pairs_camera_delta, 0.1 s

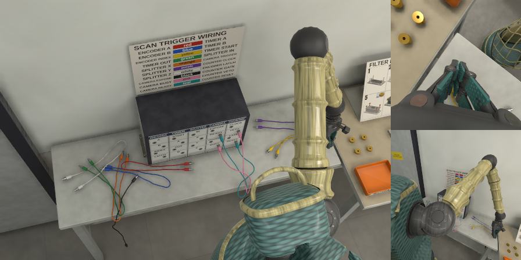R 580 54 1908, 10 67 73, -84 46 -31, 2. Base. Camera 1729, 3 -49 -87

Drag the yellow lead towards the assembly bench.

position x=+12 y=+10 z=+26 rotation rx=+0.6 ry=+0.0 rz=-0.5 grip=+15 | base forward=+0 left=+0 turn_left=+0.0
